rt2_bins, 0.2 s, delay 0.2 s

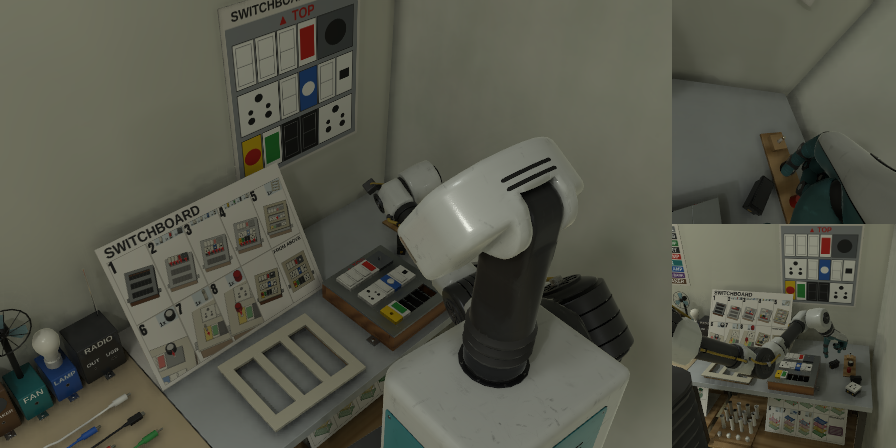R 624 -459 84, -1 1 -100, 80 -61 -2, 35, tips 15 12 124, 16 81 126, 6 43 74, -9 40 66, -21 39 59. Base. Camera -253 372 1051, 63 -46 -63, -59 -81 0

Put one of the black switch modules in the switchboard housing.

0 128 128 124 128 126 126 162 128 128 128 128 128 128 128 128 128 128 128 128 128 128 128 128 128 128
